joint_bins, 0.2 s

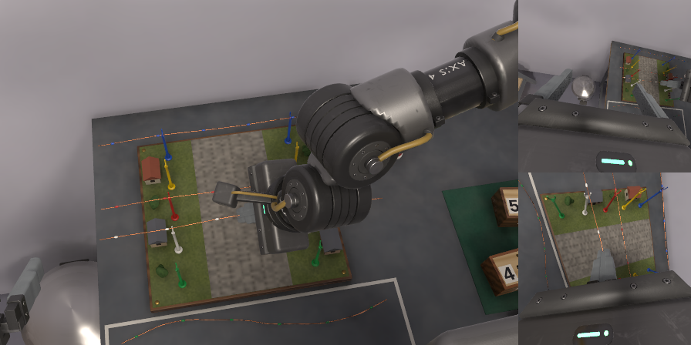R joints 70 -16 -104 86 -60 -42 -88, 413 194 949, 35 34 -87, 93 -5 36, 0. L joints 15 118 -80 143 26 -20 -101, 327 487 1125, 74 -8 -67, -10 -99 1, 110. Torso joints 887. Camera 101 256 1675, 45 -11 -88, -22 -98 1

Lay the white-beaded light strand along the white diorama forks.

127 128 127 127 130 128 127 2 128 128 127 128 128 128 128 255 128
